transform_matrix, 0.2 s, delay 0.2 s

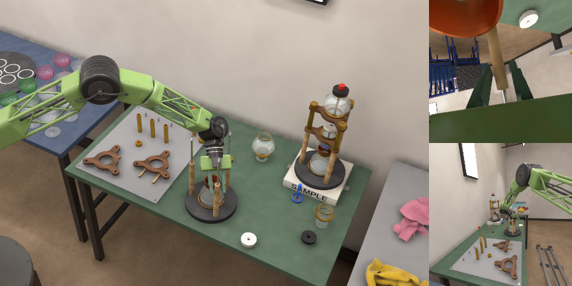R 955 -442 157, -26 -75 -61, 95 -32 -1, 35. Base. Camera 384 -1482 1556, 33 64 -69, 90 -43 4
matrix: 0.186 0.949 -0.255 0.955 0.578 -0.316 -0.753 -0.442 -0.795 -0.008 -0.607 0.157; gripper: 0.035
base: 0.000 0.000 0.000

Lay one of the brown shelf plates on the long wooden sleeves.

matrix: 0.186 0.949 -0.253 0.955 0.580 -0.314 -0.752 -0.442 -0.793 -0.007 -0.609 0.168; gripper: 0.038
